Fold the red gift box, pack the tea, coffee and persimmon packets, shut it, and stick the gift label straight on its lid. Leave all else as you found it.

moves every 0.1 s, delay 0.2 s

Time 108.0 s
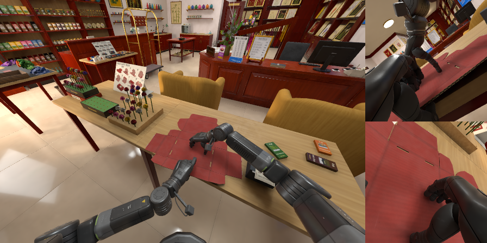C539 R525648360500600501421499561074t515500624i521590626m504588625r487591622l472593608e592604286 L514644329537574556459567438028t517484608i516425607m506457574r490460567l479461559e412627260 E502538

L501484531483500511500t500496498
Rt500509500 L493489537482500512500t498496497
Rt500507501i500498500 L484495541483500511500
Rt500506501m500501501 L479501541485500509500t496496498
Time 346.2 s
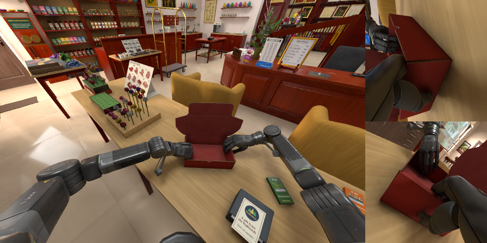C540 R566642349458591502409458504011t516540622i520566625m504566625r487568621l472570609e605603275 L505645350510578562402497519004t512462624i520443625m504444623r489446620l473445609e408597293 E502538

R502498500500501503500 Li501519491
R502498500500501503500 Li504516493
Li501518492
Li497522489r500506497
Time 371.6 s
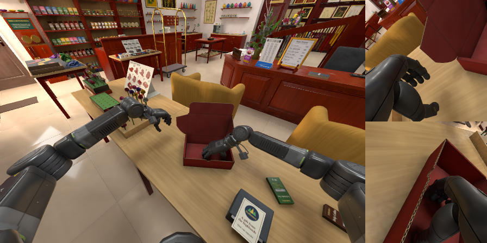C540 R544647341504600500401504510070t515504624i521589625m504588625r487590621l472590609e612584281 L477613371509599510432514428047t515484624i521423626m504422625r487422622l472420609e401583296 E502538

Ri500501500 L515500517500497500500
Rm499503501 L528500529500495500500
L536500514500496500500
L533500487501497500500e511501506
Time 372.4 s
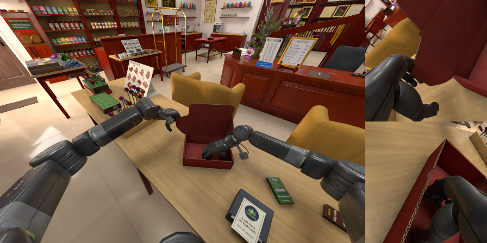C540 R544647340504600500401504510071t515504624i521590625m504589625r487590621l472590609e612584281 L491614370511598514438518424047t515484624i521422626m504422625r487422622l472420609e409583300 E502538

L517506474515489491500
L519506480515489491500
L523506484516489492500
L525505488516488493500
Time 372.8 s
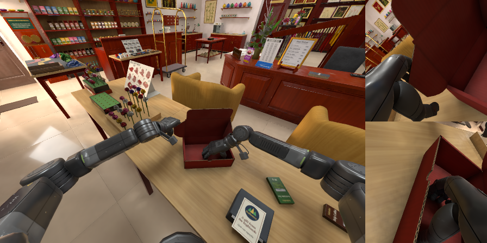C540 R544647340504600500401504510070t515504624i521589625m504589625r487590621l472590609e612584281 L495615360519592533453538421047t515484624i521422626m504422625r487422622l472420609e404594292 E502538

Rm499504502 L528505492516488494500
L532505495516489494500
Ri500503500 L536505501515490496500i502499500
Rm500509501 L539504508514492497500e546522496
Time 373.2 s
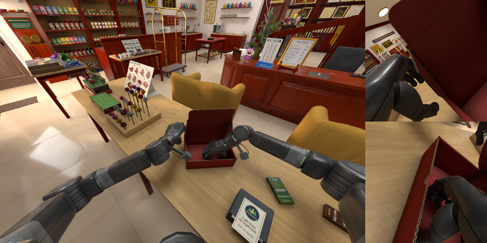C540 R544647341504600500401504510069t515504624i521589625m504587625r487590621l472590609e613584281 L503617357522581554471559424047t515484624i519423625m504422625r487422622l472420609e412610285 E502538

Rm500510501 L535503516509496499500i503498500
Rm500511501 L529501522
Rm500511501 L519500525i503498500
L511501524i503499500
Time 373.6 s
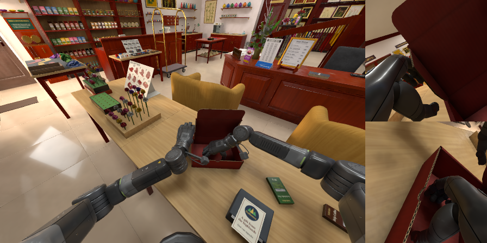C540 R544647341504600500401504510070t515504624i521590625m504587625r487590621l472590609e612584281 L515618362519571568482571431047t515484624i520423625m504422625r487422622l472420609e428619282 E502538

Rm501510501 L504501520
L502501517
Ri500499500m501509501 L501501511
hold
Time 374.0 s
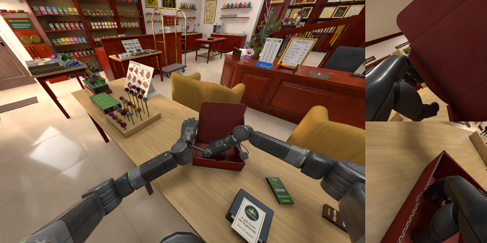C540 R544647341504600501401504510071t515504624i521591625m504590625r487590621l472590609e612584281 L518618370520570568482571432048t515484624i522421625m504422625r487422622l472420609e434617286 E502538

Li501501500
hold
hold
Li500501501
Rm501507501
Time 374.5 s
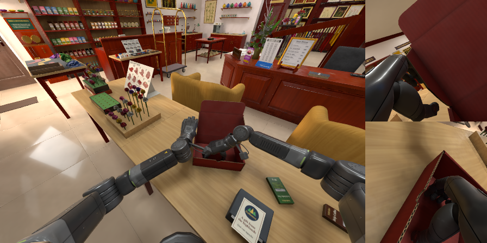C540 R544647341504600501401504510071t515504624i521590625m504590625r487590621l472590609e612584281 L518618372520570568482571432047t515484624i522422625m504422625r487422622l472420609e435616287 E502538

hold
hold
L500501498
L499501486e495502497
Rm500507502 L498501472i500500499e491506491
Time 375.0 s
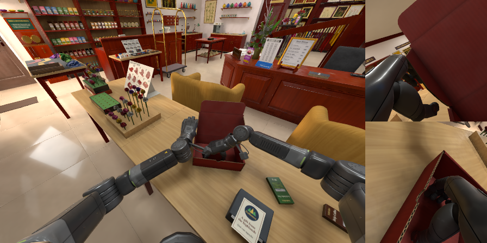C540 R544647341504600501401504510071t515504624i521590625m504590625r487590621l472590609e612584281 L519618372520570568482571432047t515484624i522422626m504422625r487422622l472420609e435616287 E502538

L496501459e488511484
L494498453e487512481
Rm500507501 L491493451499502502500i500499500e483509483
L489486453497504502500e480504488
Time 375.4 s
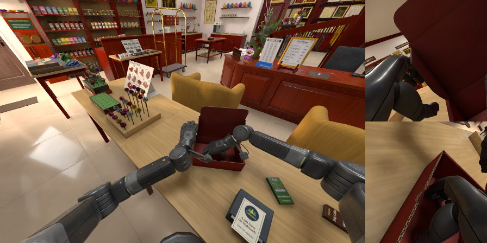C540 R544647341504600501401504510071t515504624i521590625m504590626r487590621l472590609e612584281 L517618361520570568482571432047t515484624i521423625m504422625r487422622l472420609e431619284 E502538

L486481454496505502500e478500492
L485479459496505502500e481497495
Rm501506501 L489486473497504502500
hold
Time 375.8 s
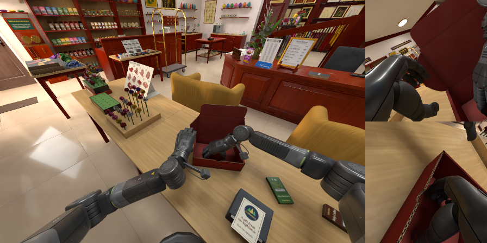C540 R544647341504600501401504510071t515504624i521590625m504591626r487590621l472590609e612584281 L512612343522573565478569431047t515484624i521422625m504422625r487422622l472420609e424621279 E502538

hold
Rm501505500
L499500500
R499500498 L493500504497502502500
